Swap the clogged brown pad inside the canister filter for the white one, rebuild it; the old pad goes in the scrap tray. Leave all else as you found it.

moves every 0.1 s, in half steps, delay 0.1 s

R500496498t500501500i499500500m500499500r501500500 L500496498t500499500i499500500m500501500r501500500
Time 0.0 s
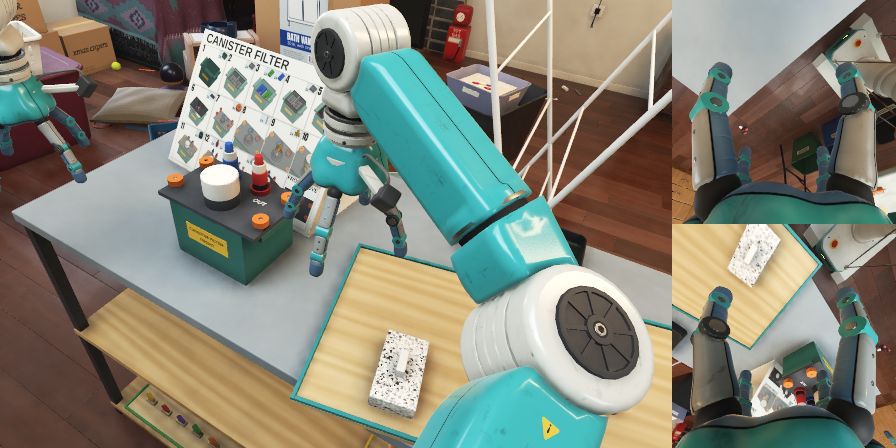C538 R506586351500600500410501543126t500427623i572500623m500572623r428500623e538563294 L396591390500600500591500458126t500573623i573500623m500427623r427500623e336569367

R496496500500516500500t500509500i491500500m500491500r509500500e500488496 L504492496500512500500t500491500i491500500m500509500r509500500e502490500
R490494503502540502500t500512500i488500500m500488500r512500500e501464490 L510486495500528500500t500488500i488500500m500512500r512500500e504476500
R484492505502566504500t500511499i489500499m500489499r511500499e501446484 L521478491500548500500t500489500i489500500m500511500r511500500e508456494
R482492507502588504500t500508499i490500499m500490499r510500499e495444484 L531474488500564500500t500492500i489500500m500511500r511500500e512444495
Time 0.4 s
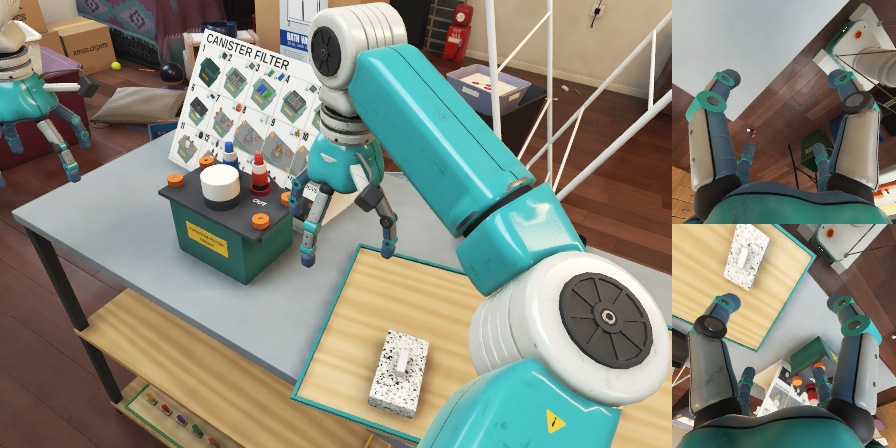C538 R504585352499600500426499567108t500439623i561500623m500561623r439500623e538556292 L399589390500600500580500440109t500561623i561500623m500439623r439500623e337564367

R480490507502600506500t500506500i489500500m500489500r511500500e492460492 L535474486500574500500t500494500i489500500m500511500r511500500e518442493
R479490509502604508500t500505500i488500500m500488500r512500500e492482500 L537480486500576500500t500495500i489500500m500511500r511500500e520446493
R479492511500604508500t500505500i488500500m500488500r512500500e490490503 L539482486500576500500t500495500i489500500m500511500r511500500e524454495
R477492509498606508500t500506500i488500500m500488500r512500500e488488503 L541484484500576500500t500494500i489500500m500511500r511500500e530470500
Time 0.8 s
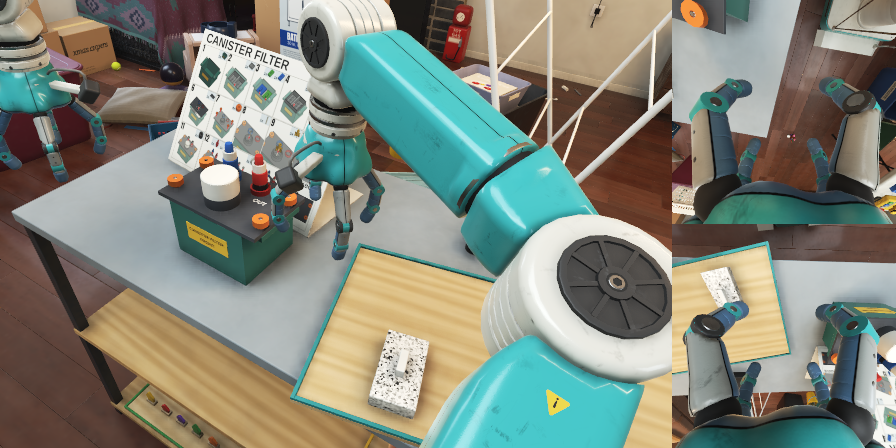C538 R499584355496600503494497600088t500446623i548500623m500548623r452500623e536549292 L407584387500600500534500406089t500554624i549500623m500451623r451500623e342552365

R477490509497606510500t500508500i488500500m500488500r512500500 L541486482500576500500t500492500i489500500m500511500r511500500e532480502
R479490509497604510500t500509500i488500500m500488500r512500500 L543488484500576500500t500491500i488500500m500512500r512500500e536486504
R477490509495602510500t500509500i488500500m500488500r512500500 L543490484500576500500t500491500i488500500m500512500r512500500e538494506
R477492509495604512500t500511500i488500500m500488500r512500500 L543492482498576500500t500491500i487500500m500513500r513500500e538492504
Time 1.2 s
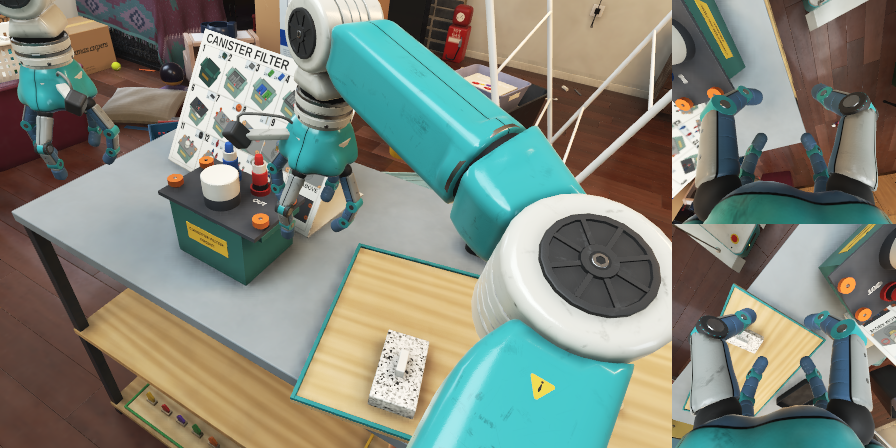C538 R494583357492600505567501574064t500456623i534500623m500534623r466500623e533546293 L417582384500600500477500403066t500544624i535500624m500465624r465500624e350548366

R477490509495606512500t500512500i495500500m500495500r505500500 L543490484498576500500t500488500i494500500m500506500r506500500e538484500
R479490509493604512500t500512500i495500500m500495500r505500500 L545490482500576498500t500487500i494500500m500506500r506500500
R477492509491604514500t500512500i497500500m500497500r503500500 L545490482500576498500t500487499i496500499m500504499r504500499
R477492511491604514500t500509497i483500494m500483494r517500494 L543492484500576500500t500495498i489500497m500511497r511500497
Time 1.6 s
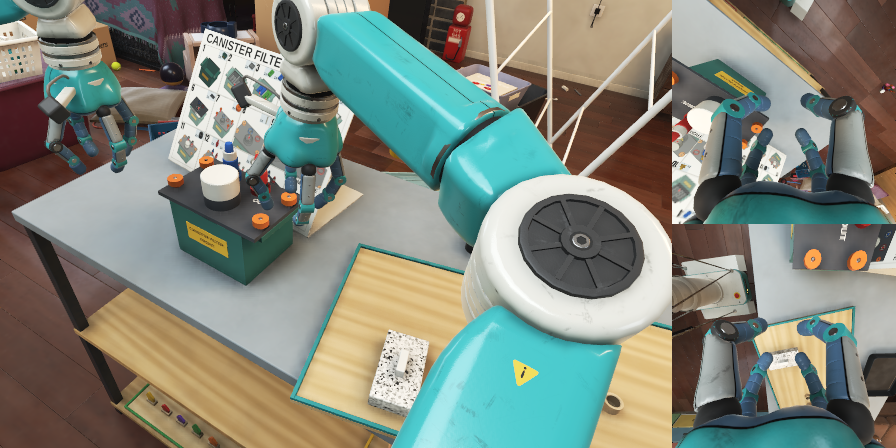C538 R489581360489599508599511503042t500471623i527500623m500527623r473500623e530544293 L427581380500600500427500432042t500529623i527500623m500473623r473500624e359547367

R482492507491590512500t500503500i498500500m500498500r502500500 L537492486500566500500t500484493i473500487m500527487r527500487
R486492503493568510500t500508498i488500496m500488496r512500496 L529494488500550500500t500494498i493500497m500507497r507500497
R490494503496546508500t500518492i479500488m500479488r521500488 L519494491500534500500t500486495i486500493m500514493r514500493
R494496502498528504500t500499501i506500502m500506502r494500502 L510496495500520500500t500506504i515500507m500485507r485500507
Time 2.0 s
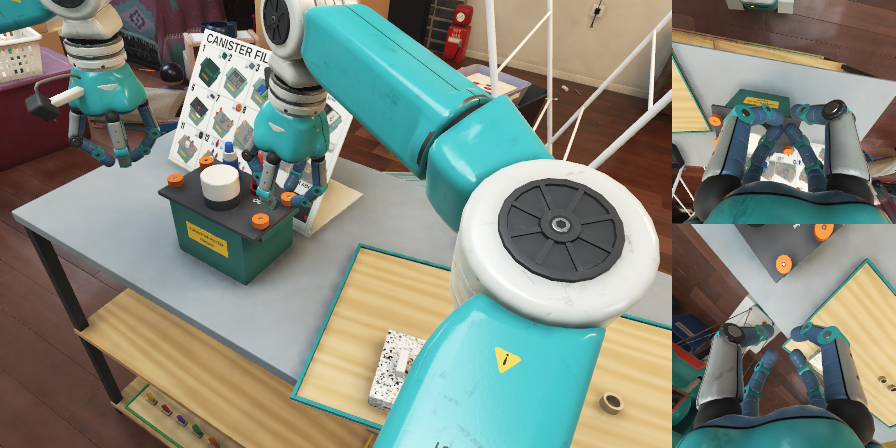C538 R486580361486599510585517451016t500483620i512500618m500512618r488500618e529542294 L434580378500600500406500466015t500517619i511500617m500489617r489500617e366548367

R496496500500514502500i513500505m500513505r487500505e498492498 L504496498500508500500i514500506m500486506r486500506
L500496498500502500500
hold
hold
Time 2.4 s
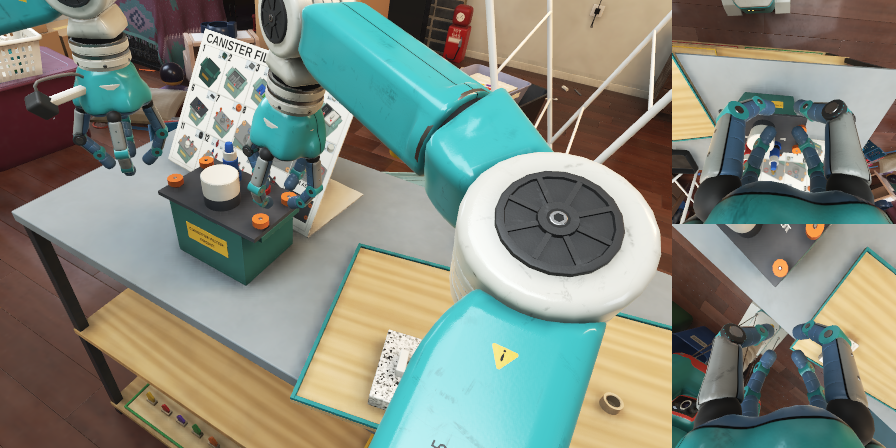C538 R486580362486598511582518446034t500476623i524500623m500524623r476500623e528541294 L434580378500600500405500469034t500524623i524500623m500476623r476500623e367548367

hold
hold
hold
R498494496 L498494496
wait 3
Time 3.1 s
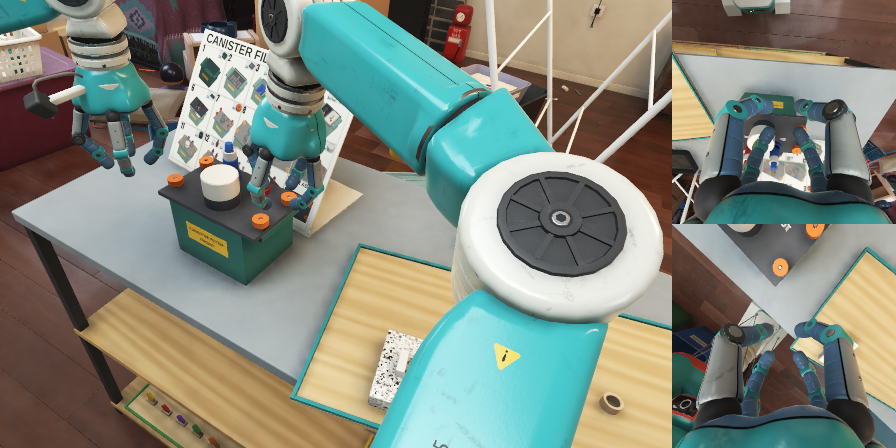C538 R486580361486598511582518446036t500475623i525500623m500525623r475500623e528541293 L434579378500600500405500469035t500524623i525500623m500475623r476500623e367548367

hold
B505500502
B518500506
R502500502 B532500512
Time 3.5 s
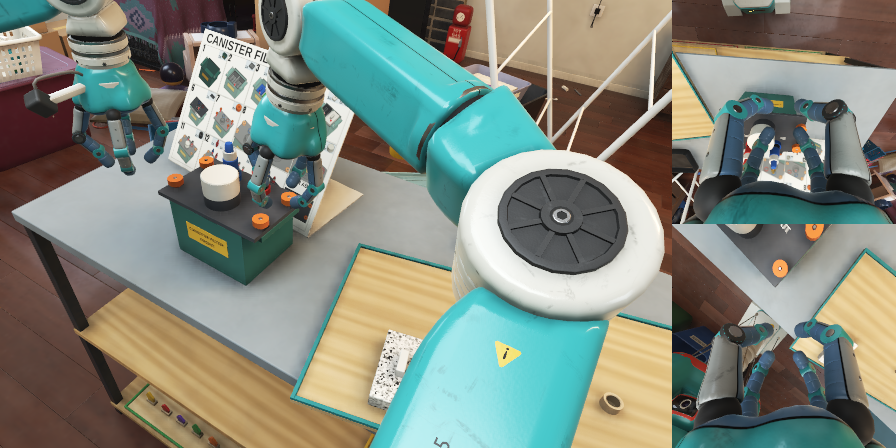C538 R487579364486598511582518446036t500475623i525500623m500525623r475500623e530541297 L435579380500600500405500469035t500524623i525500623m500475623r476500623e368548370

B543501517
B548501520
B547502516
B538503509
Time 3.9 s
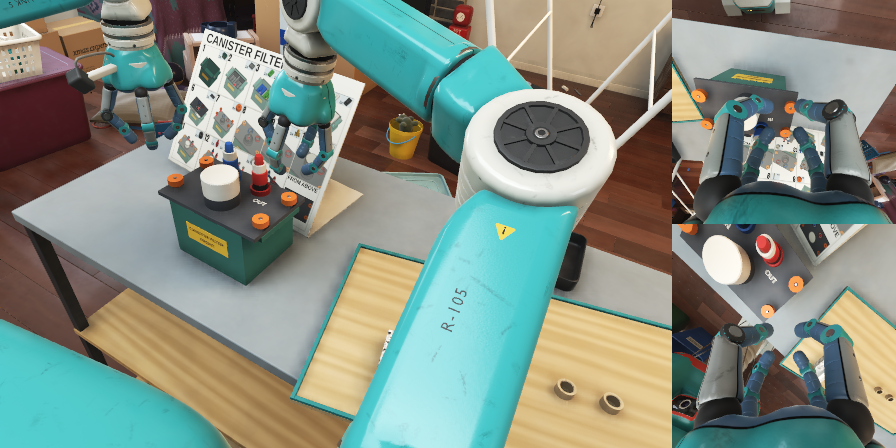C538 R489580387485598510586518451036t500475623i525500623m500525623r475500623e536541322 L436580400500600499407500463035t500524623i525500623m500475623r475500623e369548384

B525503501
hold
hold
hold
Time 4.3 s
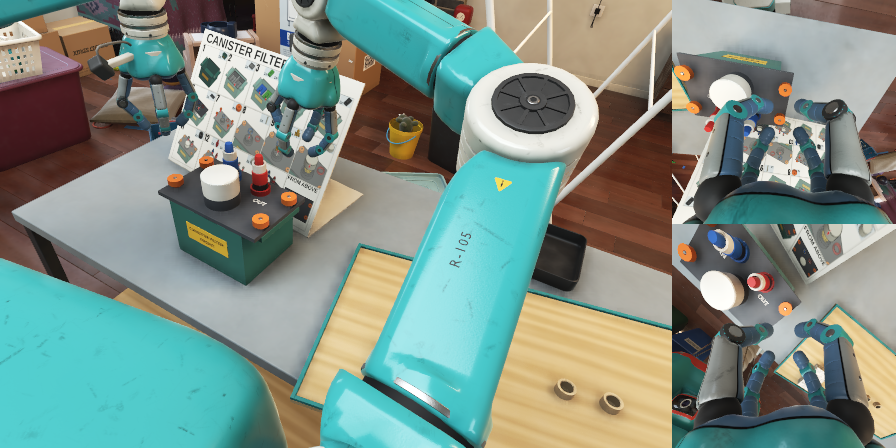C538 R491580392485598510586518452036t500475623i525500623m500525623r475500623e538541328 L438579405500600500407500463035t500524623i525500623m500475623r475500623e371548390

hold
hold
hold
hold
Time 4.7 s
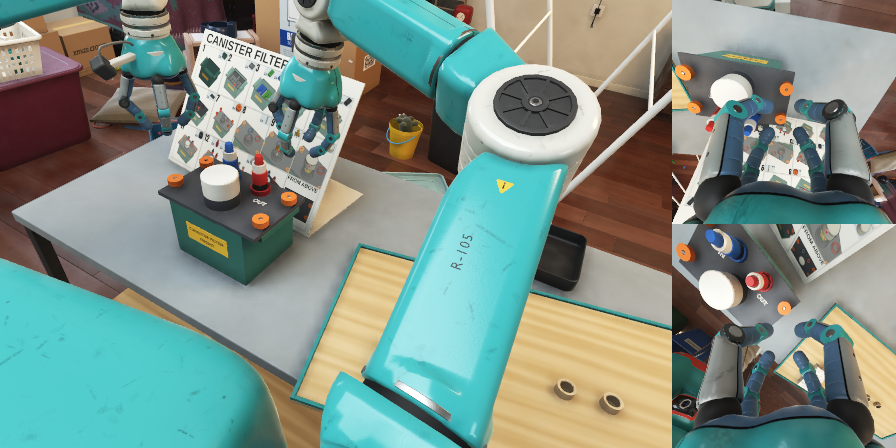C538 R491580392485598510586518451036t500475623i525500623m500525623r475500623e538541328 L438579405500600500407500463035t500524623i525500623m500475623r475500623e372548390

hold
hold
R498512502500502500500t500501500i499500500m500499500r501500500 L498512500500502500500t500499500i499500500m500501500r501500500 B500500500
R494528504500506500500 L496526502
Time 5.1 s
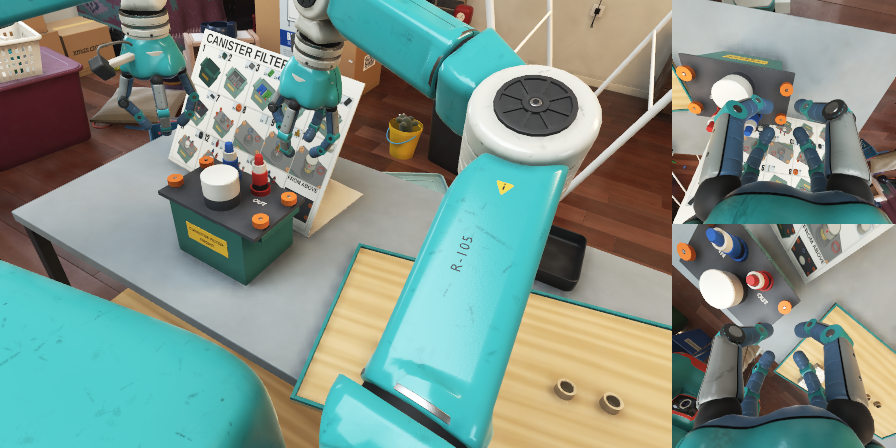C538 R491581393485598510585518451036t500476623i525500623m500525623r475500623e538542328 L438581405500600500407500463035t500524623i524500623m500476623r476500623e371548390

R492546508498508500500 L494544506500504500500
R489556509498508502500 L496558506
R490562507 L496562504500502500500
R490562505500502500500 L498560500
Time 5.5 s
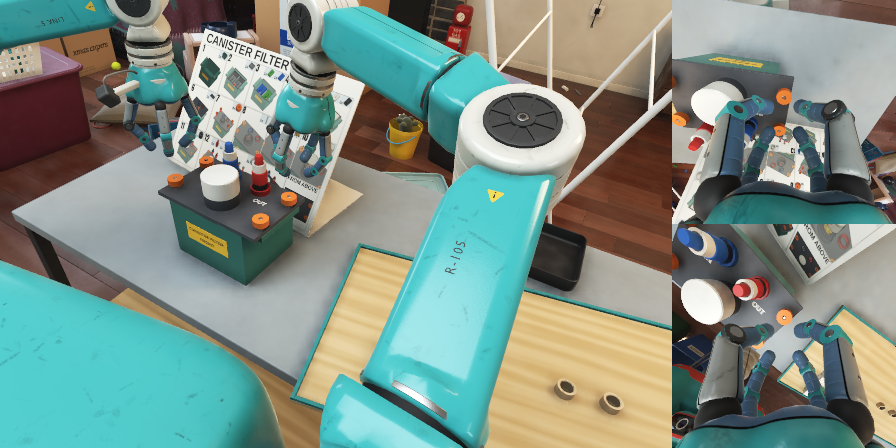C538 R489594395485598509583518447034t500476623i524500623m500524623r476500623e538548330 L437593407499600500406499465034t500523623i524500623m500476623r476500623e369555392

R490554505 L498552498
R492544504 L498544498
R494532502 L498532498
R496522500 L500522498
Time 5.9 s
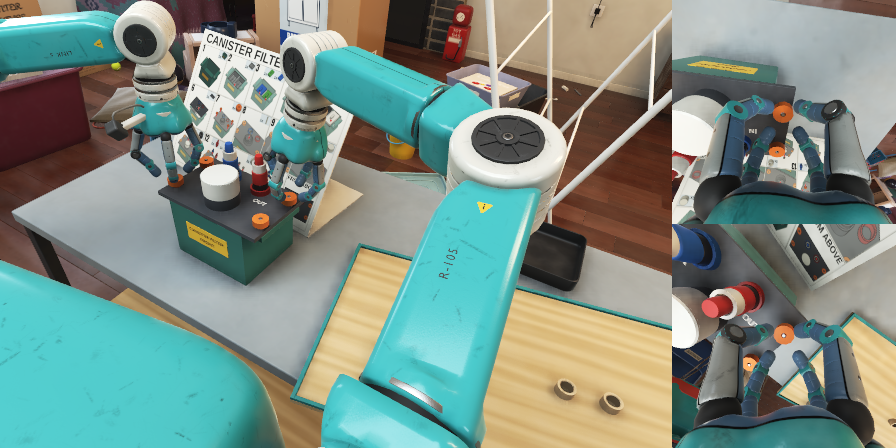C538 R487604396485598509582517446034t500476623i524500623m500524623r476500623e538553332 L437603407500600500406499466034t500523623i524500623m500476623r476500623e367560393

R498514500 L500514498
R498508500 L500506498
Re498496500 L500502498
hold
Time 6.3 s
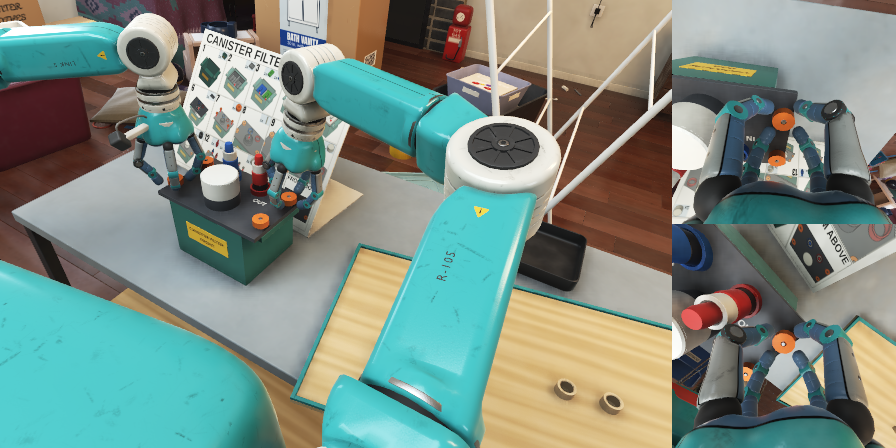C538 R487607396485598509582518446034t500476623i524500623m500524623r476500623e538554333 L437606407500600500406499466034t500523623i524500623m500476623r476500623e367561394

hold
L498496498
R500496498500498500500t500504500i496500500m500496500r504500500 Lt500496500i496500500m500504500r504500500
R498500500502490498500t500505500i495500500m500495500r505500500 L498500500500490498500t500495500
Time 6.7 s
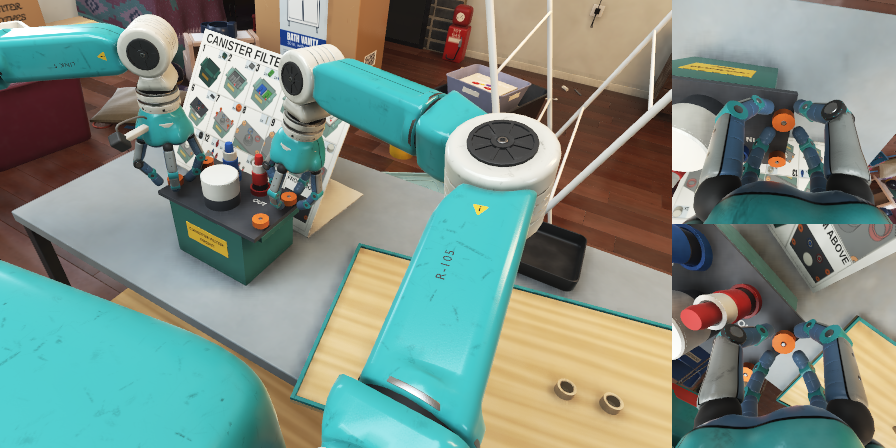C538 R487607396485598509583517447032t500477623i523500623m500523623r477500623e538553333 L437606407500600500406499466032t500523623i523500623m500477623r477500623e367561394

R498502502504480498500t500505500i495500500m500495500r505500500 L500504500500478498500t500495500i495500500m500505500r505500500
R498500500504466496500t500501499i498500499m500498499r502500499 L500502500500466500500t500496500i495500500m500505500r505500500
R500498498506452494500t500505498i493500497m500492497r507500497 L500498498502452502500t500496498i495500498m500505498r505500498
R500498498512428493500t500508497i488500495m500488495r512500495 L498496498502428500500t500494497i491500496m500509496r509500496e500488498
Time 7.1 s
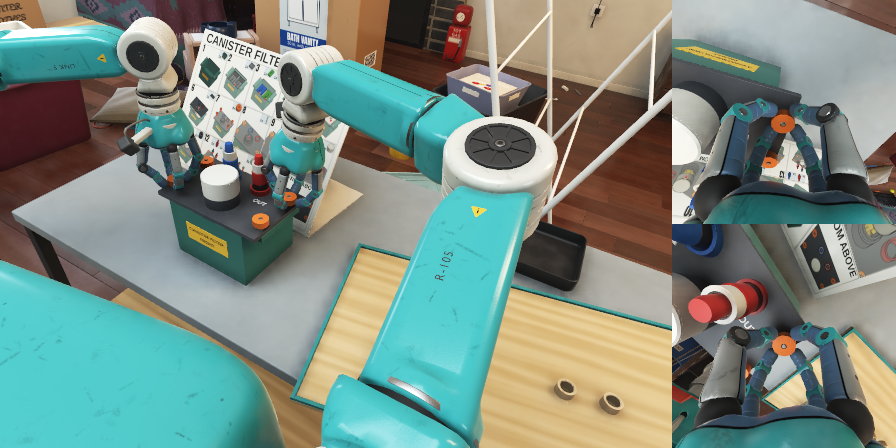C538 R487607396486599509594516470023t500481622i518500622m500518622r482500622e538555333 L437607407500600500418500442022t500517623i518500623m500481623r482500623e367561394

R500496498515406491500t500509497i488500495m500488495r512500495 L498496498500404500500t500492496i488500494m500512494r512500494
R500496498517394491500e504510500 L498496498500392500500i490500495r511500495
R498496498517392491500 L498494498500390500500t500494497r510500495
R500496498517392489500 L498494498502390500500i490500495
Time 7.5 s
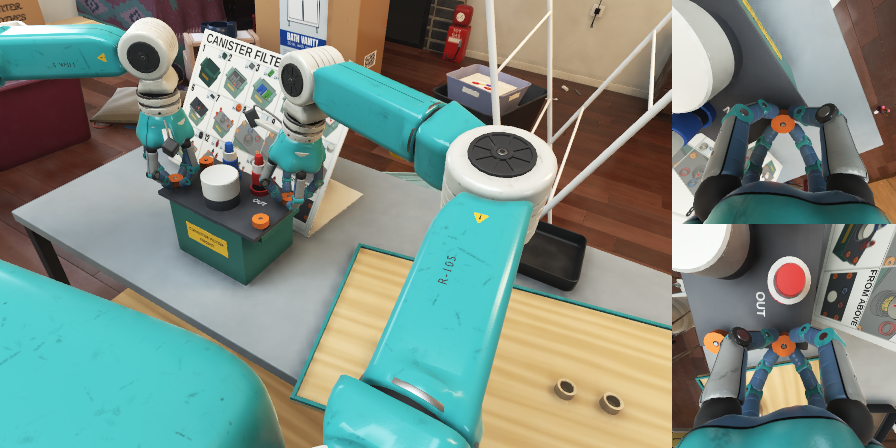C538 R486607396485598509589509545020t500483622i517500622m500517622r484500622e538557333 L437607407500600500482500402020t500515622i517500622m500482622r484500622e367559393

R500496498517392489500i488500494 L498494500502390500500e500482496
R500496498519392489500 L496494500500390500500
R500496498519392489500e502504500 L496494500500388500500
R500496498517392489500 L496494500502388500500
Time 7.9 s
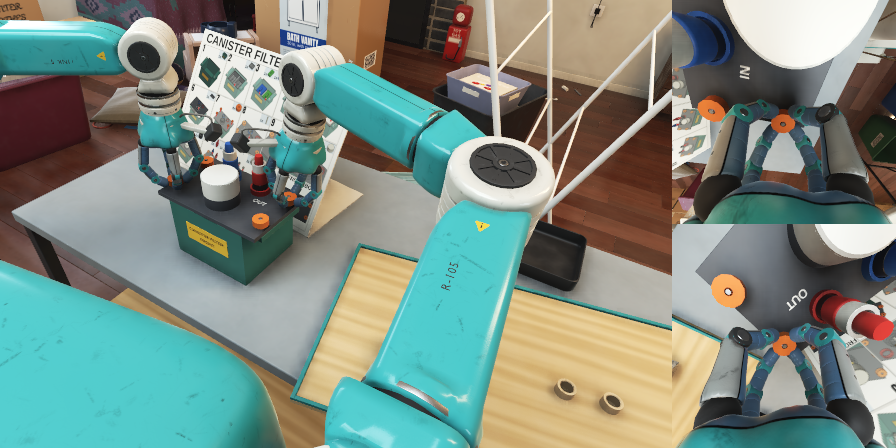C538 R487607396485598509527495596020t500484622i517500623m500517623r484500622e539560334 L437607407500600500561499421020t500516622i517500622m500483622r484500622e367556393

R498496498517392489500 L496494498502390500500
R500496498517392489500t500506497m500488494 L496494498500390502500
R500496500519390489500e502508500 L496494498500390502500
R498496498519392491500 L496494498500390500500
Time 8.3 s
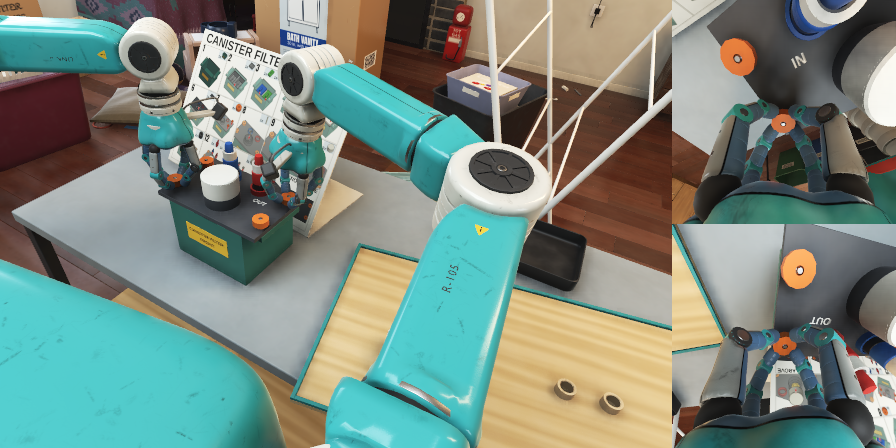C538 R487607396486599509447485584019t500484622i517500622m500517623r484500622e538562334 L437607407500600500600500492020t500516622i517500622m500483622r484500622e367554392

R500496498519392491500 L496494498502390500500
R500496498517392489500e500504500 L496494498502390500500e500480494
R500496498517392489500 L496494498500390500500
R498496498519392489500 L496494498500390500500
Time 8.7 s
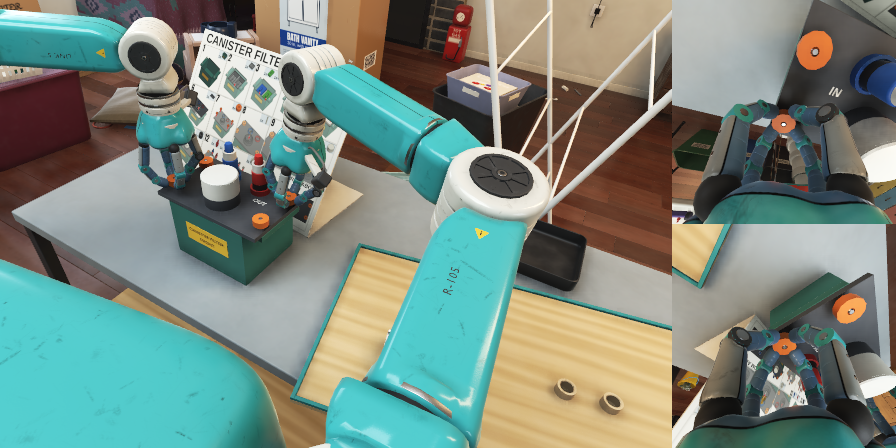C538 R487607396486599509402484516019t500485621i516500622m500517623r483500623e538563335 L437607407501600500572500569020t500516622i517500622m500483622r483500622e367551391

R500496498519392491500 L496494498500390502500
R500496498517392491500t500505498i490501496m500487493r512501494e500504502 L496494498500390502500
R498496498517392489500 L496494498502390500500e502478492
R498496498519392489500 L496494498502390500500
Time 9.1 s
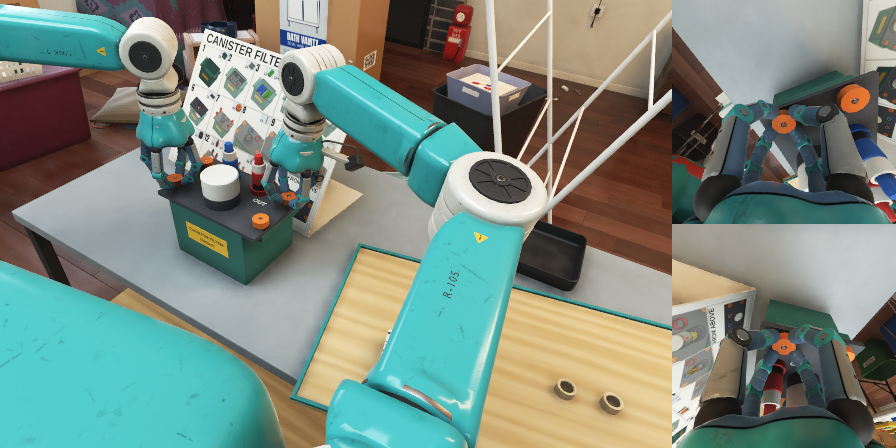C538 R487607397486599509422494438019t500484622i516500621m500517623r483500623e538564335 L437607407500600500497500600019t500516622i516500622m500483622r483500622e368547390

R500496498519392491500i491501497r512501494 L498494498500390500500
R500498498517390491500i491501497m500488494r512501494 L498494498500388500500
R500498498517390489500i491501496r513501493 L498494498500390500500
R500498498517392489500i491501496r513501493e502504498 L498494498500390502500
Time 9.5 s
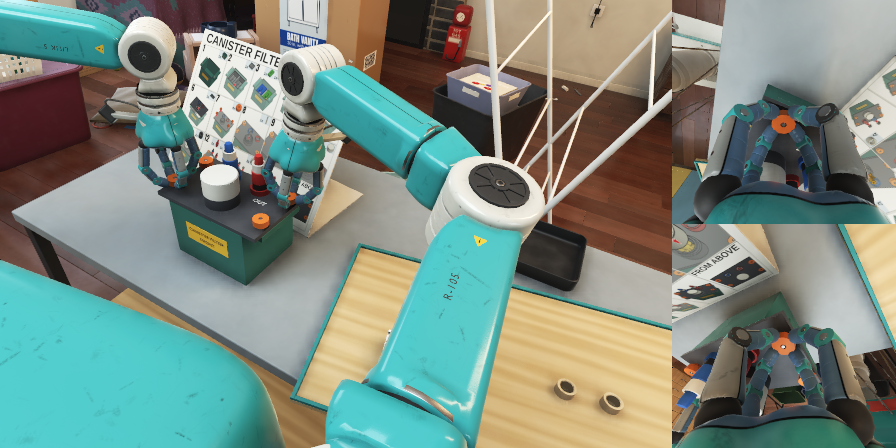C538 R487607397486599509494508401020t500483622i516500622m500516622r483500623e538567335 L437607407500600500424501565020t500516622i516500622m500483622r483500622e368544389

R500498498517400491500i491501497m500489495r513501494 L498494498500398502500
R500496498510438495500i491501497r512501494 L498494498502438500500
L498494498502478500500
hold
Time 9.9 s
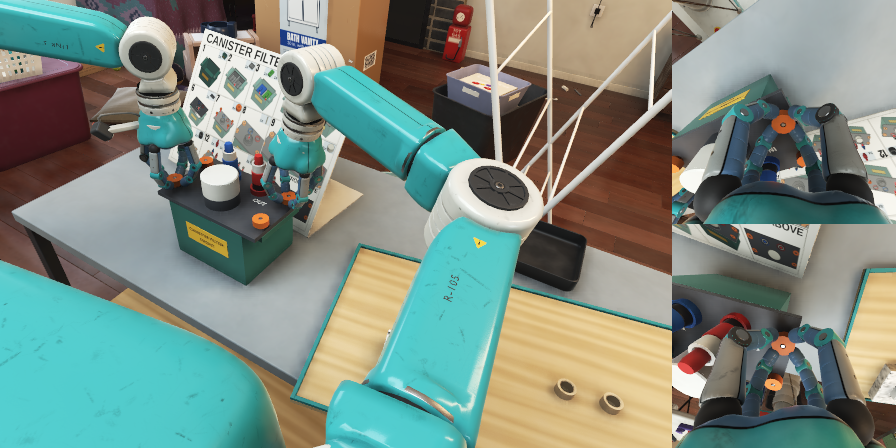C538 R487607397486599509541514410020t500483623i516500622m500516622r483500623e538567335 L437607407500600500402500521020t500515622i516500622m500482622r483500622e369542388

R500498498500500502500
hold
hold
R500498498500512502500t500506497i493501497m499493497r509501495 L498494500500512500500t500496498i493500497m500509496r508500497
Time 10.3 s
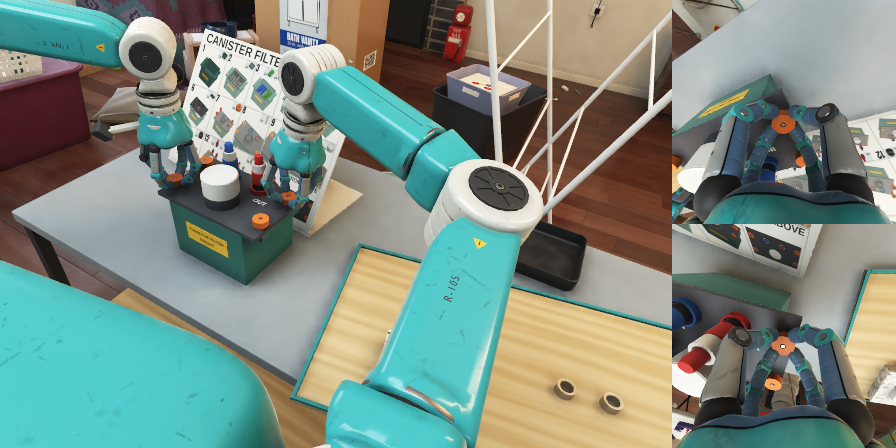C538 R487607396485599509541514410020t500483623i516500622m500516622r483500623e538567335 L437607407500600500402500521020t500515622i516500622m500482622r483500622e369542388

R500496498496528502500t500502499i498500499m500497499r503500499 L498494500500530500500t500499499i498500499m500503499r503500499
R500496498492562506500t500499500i501500500m500501500r499500500e500494500 L498494498500564500500t500501500i501500500m500499500r499500500
R500494498487594509500t500498500i502500500m500502500r498500500 L498494498500596500500t500502500i502500500m500498500r498500500
R500492496483608511500t500497500i503500500m500503500r497500500 L500496498498608500500t500503500i503500500m500497500r497500500
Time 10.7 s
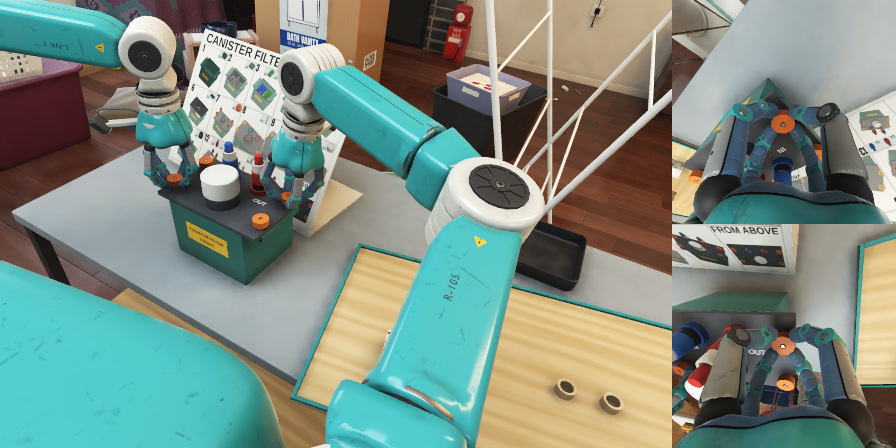C538 R487607396486598510497509400024t500481623i517500622m500518622r480500623e539566335 L437606407500600500422500562023t500517622i518500622m500480623r481500623e368544389

R500492496483610511500t500497500i504500500m500503500r497500499e502490498 L500498498498612500500t500503500i503500500r497500500e498510504
R500494498483610511500i503500500e500488500 L500498498500612500500i502500500
R500496498483612511500t500498500i503500500m500503500r498500500 L500496496500612500500t500502500
R500498500483612511500i503500501m500503501 L498498498498612500500t500503501i502500500m500499500r498500500
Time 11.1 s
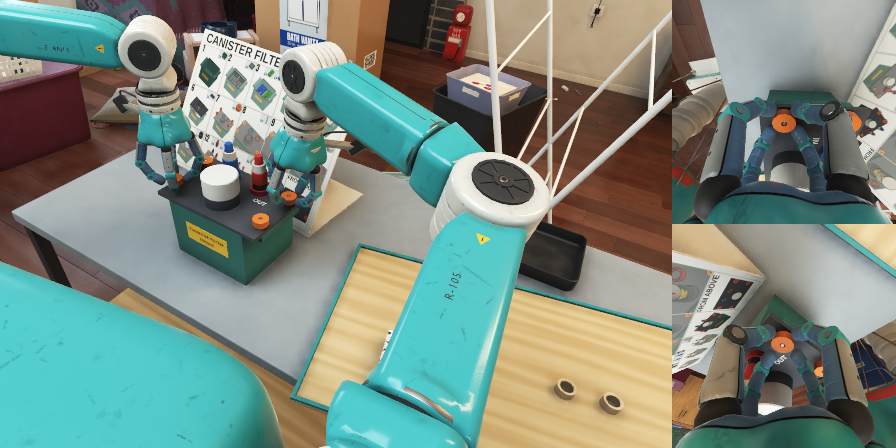C538 R487606396485598509423495437029t500478623i521500622m500521622r478500622e539565335 L437607407500600500495500600028t500520622i521500622m500478623r479500623e368547390

R498496500483610511500t500499500e498490500 L500496500500612498500t500503501i502500501
R498496498483610511500t500499500r499500500 L500498498500612500500i502500501m500498500
R498496496483610511500 L500498496500612500500t500502500
R500500498481612511500i501500500m500501500 L500498498500612500500t500501500i501500500
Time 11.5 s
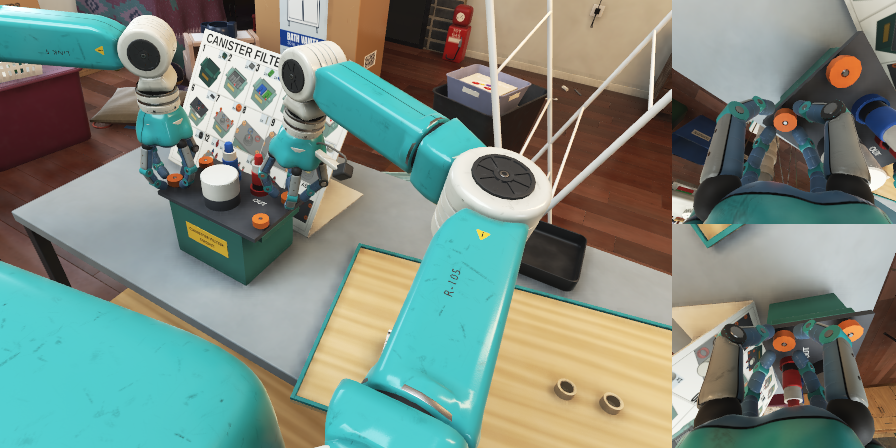C538 R487606396485598510403484517033t500477623i523500623m500523623r477500623e539563334 L437606407500600500572500569033t500523623i523500623m500477623r477500623e367551391

R500498500483612511500e500490500 L498496500500612500500i501500500
R498496498483610511500 L498496498500612500500
R500494496483610511500 L500498496498612500500r499500500
R500498498483610511500e498490500 L500500498498612500500
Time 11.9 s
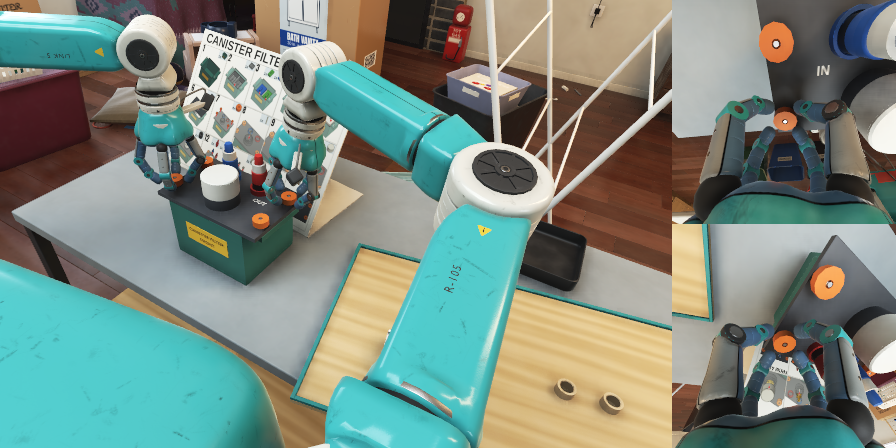C538 R487606396485598509450484585034t500476623i524500623m500524623r477500623e539562334 L437606407500600500600500491034t500523623i523500623m500476623r477500623e367554392

R500496500483610511500 L500498500500610500500e500510502
R498496498483610511500 L498496498500610500500
R498496498483612511500 L498494498500612500500
R500498498483612511500e498490500 L500498498498612500500
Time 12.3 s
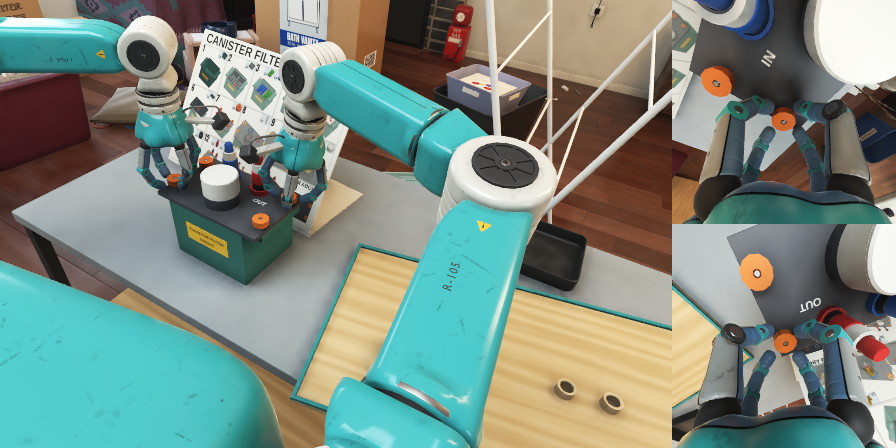C538 R487606396485598510532496595034t500476623i524500623m500524623r477500623e539559334 L437606407500600500559500419034t500523623i523500623m500476623r476500623e367556393

R500498498483612511500 L500498498498612500500
R500496498483610511500e496486500 L500496498500612498500
R498496498483610511500 L500496498500612498500
R500496498483610511500 L498496500500612500500e504506502
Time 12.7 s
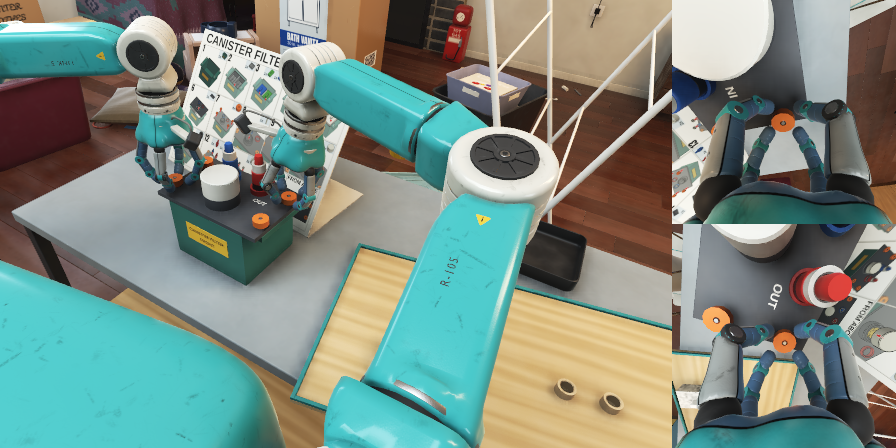C538 R487606396486598510592510538034t500476623i524500623m500524623r477500623e538556333 L437606407501600500478500403034t500523623i523500623m500476623r476500623e367559393

R500498498483610511500 L500498500500612500500
R500496498483612511500 L500498498500612500500
R498498498483604511500e496486498 L498498498500604500500
R500496498490564505500 L500498498500564500500
